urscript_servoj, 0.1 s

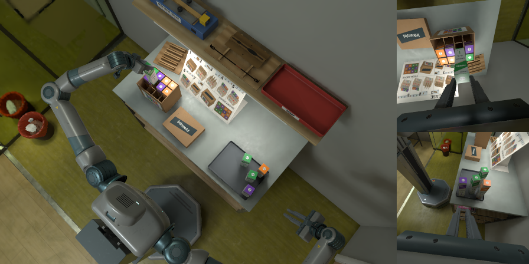R joints 89 78 -80 83 -56 96 -83, 524 -507 263, -2 57 -82, 100 4 0, 16. L joints 130 75 -112 107 87 -78 35, 614 503 357, 50 3 -87, -5 100 0, 41. Torso joints 753. Base. Camera 275 -261 1723, 17 22 -96, 68 -74 -5
servoj([1.5554, 1.3567, -1.3883, 1.4459, -0.9819, 1.6761, -1.4408]) # right
rq_move(223) # right
servoj([2.2612, 1.3019, -1.9506, 1.8715, 1.5232, -1.3599, 0.6116]) # left
rq_move(174) # left
set_torso([0.753])
set_base([0.000, 0.000, 0.0000])

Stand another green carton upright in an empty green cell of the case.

servoj([2.2399, 1.3217, -1.9565, 1.9143, 1.4839, -1.3298, 0.6305]) # left
rq_move(180) # left
